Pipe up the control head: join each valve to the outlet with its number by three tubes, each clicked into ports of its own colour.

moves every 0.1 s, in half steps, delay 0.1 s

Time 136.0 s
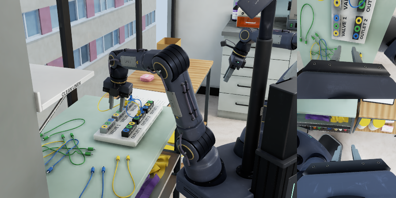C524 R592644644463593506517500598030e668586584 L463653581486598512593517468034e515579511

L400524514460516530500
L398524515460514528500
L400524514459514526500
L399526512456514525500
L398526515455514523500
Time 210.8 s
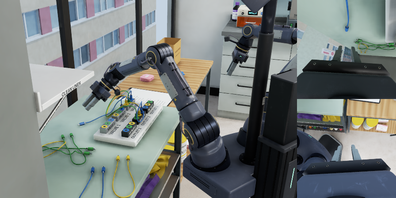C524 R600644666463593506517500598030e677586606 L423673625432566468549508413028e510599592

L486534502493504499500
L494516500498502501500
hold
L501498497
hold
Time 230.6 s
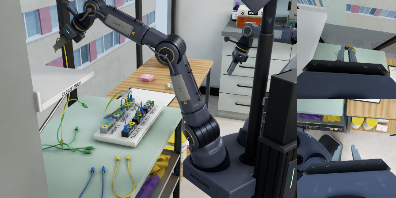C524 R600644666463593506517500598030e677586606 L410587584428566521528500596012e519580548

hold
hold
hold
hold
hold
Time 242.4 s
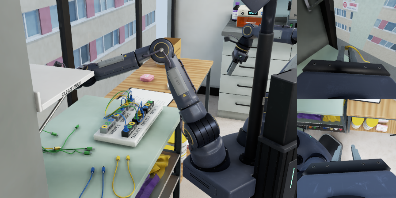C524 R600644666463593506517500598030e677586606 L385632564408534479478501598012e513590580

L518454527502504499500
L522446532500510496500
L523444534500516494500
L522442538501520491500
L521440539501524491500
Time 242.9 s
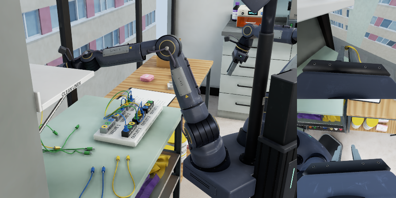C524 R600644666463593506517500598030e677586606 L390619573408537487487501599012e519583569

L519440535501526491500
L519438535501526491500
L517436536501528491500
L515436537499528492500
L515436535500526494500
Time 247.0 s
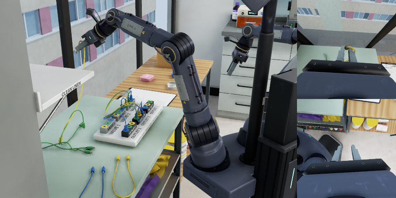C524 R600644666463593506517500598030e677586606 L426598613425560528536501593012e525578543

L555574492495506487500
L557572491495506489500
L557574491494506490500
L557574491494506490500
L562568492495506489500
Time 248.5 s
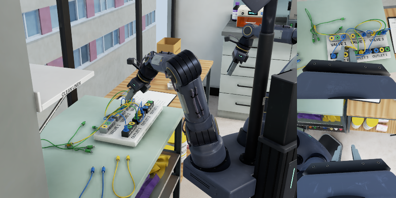C524 R601644666463593506517500598030e677586606 L478652603450582529552501585012e527585513

L510570494498502494500
L501558497
L497540499
L497522497
hold
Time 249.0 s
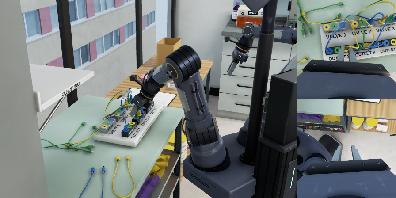C524 R600644666463593506517500598030e677586606 L481669601454584529553500585012e527582519

L500500500
hold
hold
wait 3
L500500500
hold
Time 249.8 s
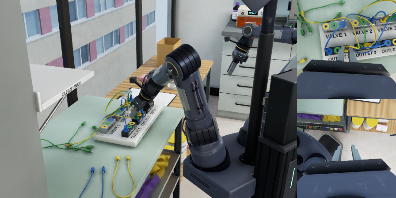C524 R601644666463593506517500598030e677586606 L481670601454584529553500585012e527582520

hold
hold
L499508498503500501500
L499516498
L501516497
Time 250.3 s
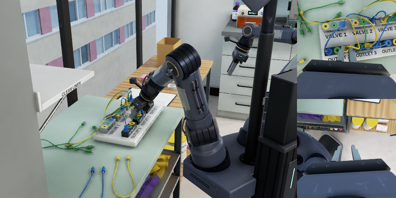C524 R601644666463593506517500598030e677586606 L481672601453583530553500585012e527581520

L501512497
L501510497
L500510500
L501514497499500498500
L501518497498500496500
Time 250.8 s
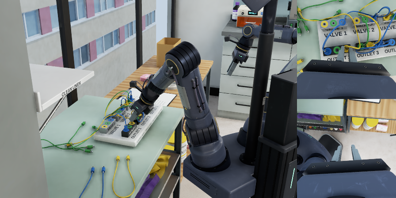C524 R601644666463593506517500598030e677586606 L481675601453583530553500585012e527580523

L501522497
L500524496496500495500
L500526496
L502524495
L502524495496500495500
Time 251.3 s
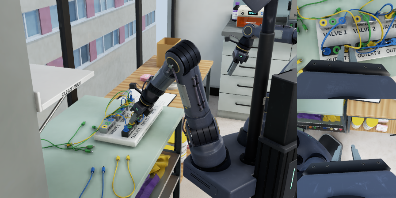C524 R601644666463593506517500598030e677586606 L481677601454583530554500584012e527580525

hold
hold
L500516496
L501508497498498496500
L501502497
L501498497
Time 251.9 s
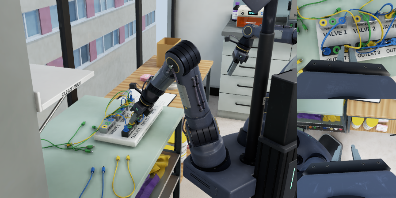C524 R601644666463593506517500598030e677586606 L481677601454584530553500585012e527580525

L501498497500500500500
hold
hold
L501498497498500501510
L501498497498500501509
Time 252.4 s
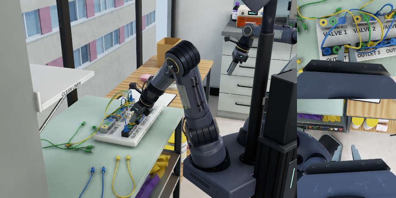C524 R600644666463593506517500598030e677586606 L481677601454584530553499585012e527580525

hold
hold
hold
hold
L504496498
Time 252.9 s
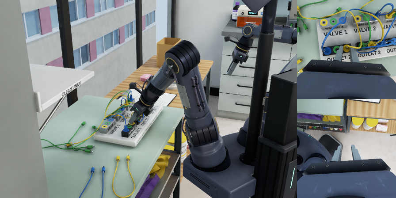C524 R600644666463593506517500598030e677586606 L481677601454584529553500585021e527580525

L518486490
L533474480501500497500
L542462470505496496500
L542456470508492494500e497544410
L527448476514486488500
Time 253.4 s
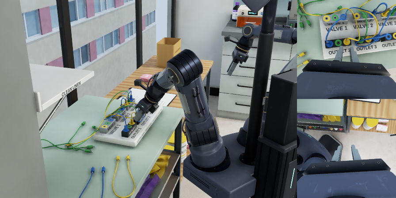C524 R601644666463593506517500598030e677586606 L488670596455584530551497586021e528584513

L504442483519478479500
L475444497525472472500
L449454513527468467518
L434468519528466464500
L430476520528464462500e486486528
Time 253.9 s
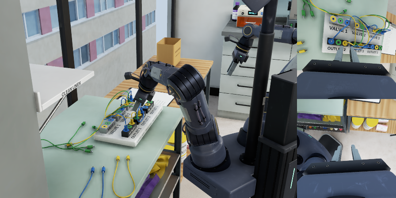C524 R601644666463593506517500598030e677586606 L483656595467586539526468591021e528592499

L432482520525464461500e481484538
L435488521525464461500
L439494519522466460500
L444496517518468460500
L456498514513474469500e505460591
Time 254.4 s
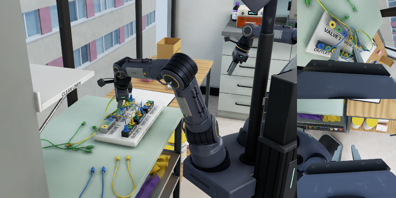C524 R600644666463593507517500598030e677586606 L465653601485585551479447582039e524587511

L471500508508482477500
L476500506508484482500e537458634
L475496508508484484500e520478622
L473502507508486482500
L467506509508482477500
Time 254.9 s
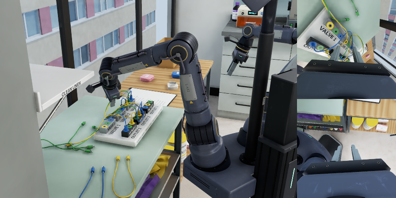C524 R601644666463593506517500598030e677586606 L457653603494583555455448573039e529577542

L457514511510476468500
L450524516511472459500
L446536516509468453500
L447550513507468449500
L453562511505468450500
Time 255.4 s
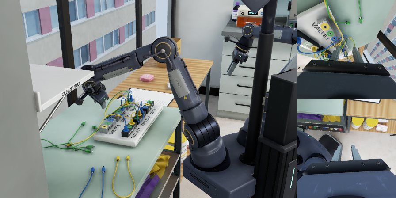C524 R600644666463593506517500598030e677586606 L444660608508578562423466554039e515584566

L458568509504470453500
L468568507503476460500
L476566506500482470500
L483552505501490482500e464548517
L488536503501494491500
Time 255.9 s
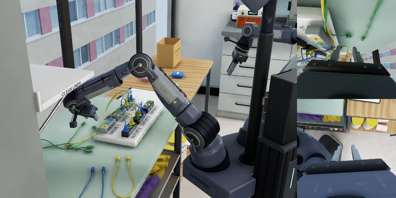C524 R600644666463593506517500598030e677586606 L434678610523571567406498535039e493603576

L496518500
L500504500
hold
hold
hold
L505500507493488499492
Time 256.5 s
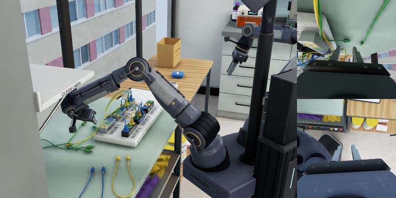C524 R600644666463593506517500598030e677586606 L433682611523570567406500533039e490608578

L508502514485476500500
L510506518478464500500
L508512514474454500500
L506518510474450500500e560476544
L505522507475448502500
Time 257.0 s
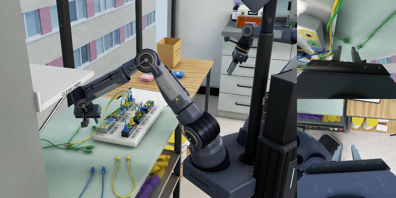C524 R600644666463593506517500598030e677586606 L434684615505581558400504502031e500601583

L502522504480452504500
L501520502486462504500
L502524499492476501500
L501528497496490502469
L501518497
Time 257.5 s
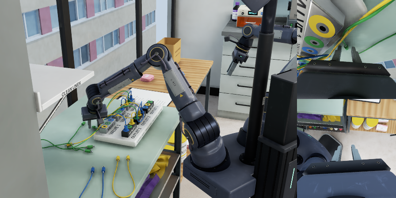C524 R600644666463593506517500598030e677586606 L435691615485588544405500468031e511599593

L501504497500500500500
L502498499
hold
hold
hold
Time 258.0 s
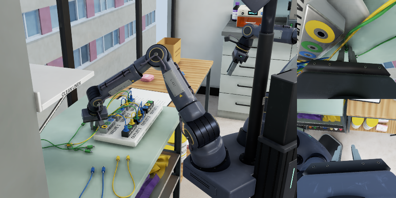C524 R600644666463593506517500598030e677586606 L435693615485588544405500468011e511600593

hold
hold
L499478498
L499458498500504504500
L502450499496516512500
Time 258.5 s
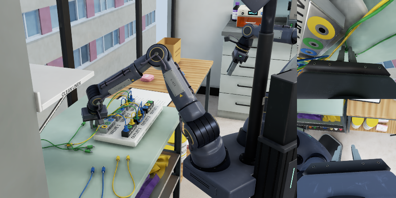C524 R600644666463593506517500598030e677586606 L435690615485588544405500468011e511600593

L503450501494530522500e526476489
L502450499493540529500e528474484
L504450500490544532500
L507452501489548535500
L508454503487550536500
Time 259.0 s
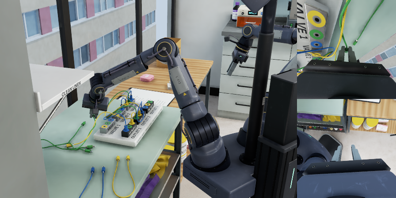C524 R600644666463593506517500598030e677586606 L435677616478587544403475501011e518592588

L510458502485548537500
L513460505485548537500
L514464507484546535500
L516464508482548536500e531478476
L521468509480548536500e534480477
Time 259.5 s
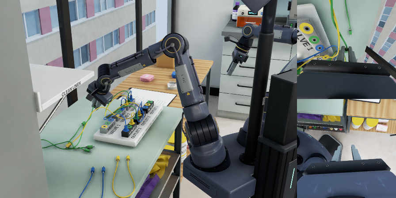C524 R600644666463593506517500598030e677586606 L438666618469584544428449547011e526585580

L522472510480546536500
L525474513479546537500
L528478514478544535500
L530480516476544536500
L530484516476544536500
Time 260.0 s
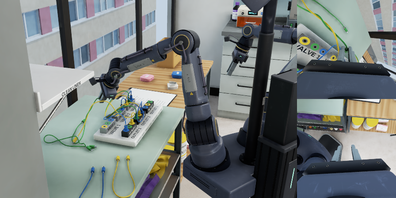C524 R600644666463593506517500598030e677586606 L445659621459580543476445580011e535579573

L533488517474544537500
L534492518473544535500
L536496520472544536500
L536504520471542534500
L539518521471542534500
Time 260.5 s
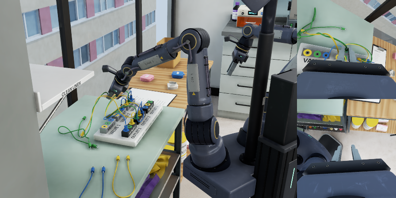C524 R600644666463593506517500598030e677586606 L454657627451576542528468590011e542577567

L534528520473538533500
L526534515477532527500
L520536511481524521500
L516540508488514514500
L516538506
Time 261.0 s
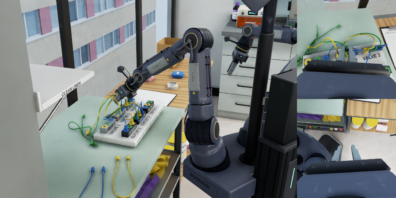C524 R600644666463593506517500598030e677586606 L461666632444572541559499581011e546577570

L510524502
L504510500
hold
hold
hold
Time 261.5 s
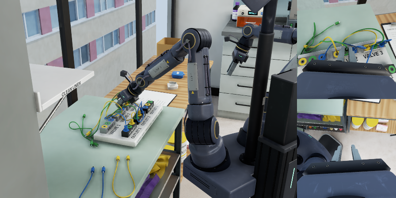C524 R601644666463593506517500598030e677586606 L463671633444572541559500580011e545578573

hold
hold
hold
hold
hold
